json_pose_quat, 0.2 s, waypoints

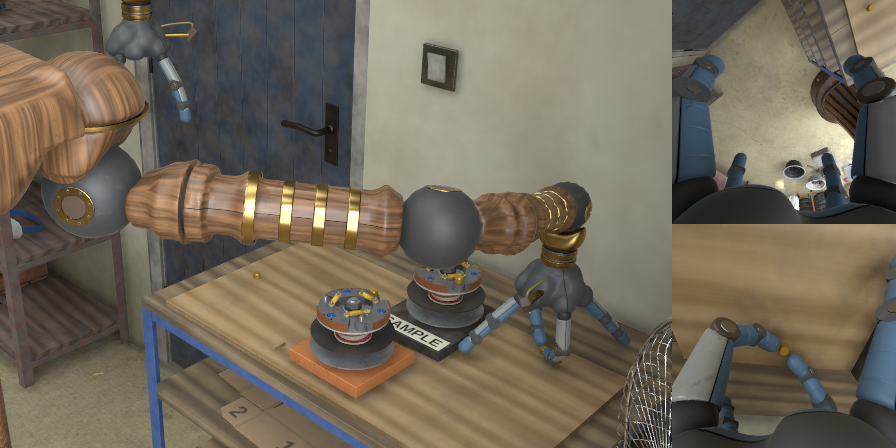R 675 -707 16, -1 0 -100, 79 61 0, 22, tips 0 -21 163, 146 0 157, 0 21 163, -146 0 157. L 665 186 312, 0 0 -100, 0 -100 0, 195, tips 0 110 179, 110 0 179, 0 -110 179, -110 0 179. Camera -689 -1043 900, 79 44 -43, 50 -87 2
{"right": {"position": [0.675, -0.707, 0.016], "rotation": [0.003, -0.443, -0.896, 0.000], "gripper": 0.022, "thumb": [0.000, -0.021, 0.163], "index": [0.146, 0.000, 0.157], "middle": [0.000, 0.021, 0.163], "ring": [-0.146, 0.000, 0.157]}, "left": {"position": [0.665, 0.186, 0.312], "rotation": [0.001, -1.000, 0.000, 0.001], "gripper": 0.195, "thumb": [0.000, 0.110, 0.179], "index": [0.110, 0.000, 0.179], "middle": [0.000, -0.110, 0.179], "ring": [-0.110, 0.000, 0.179]}}

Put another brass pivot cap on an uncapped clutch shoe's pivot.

{"right": {"position": [0.675, -0.706, 0.016], "rotation": [0.003, -0.445, -0.896, 0.002], "gripper": 0.016, "thumb": [0.000, -0.017, 0.163], "index": [0.145, 0.000, 0.158], "middle": [0.000, 0.017, 0.163]}, "left": {"position": [0.665, 0.187, 0.312], "rotation": [0.001, -1.000, -0.005, 0.001]}}
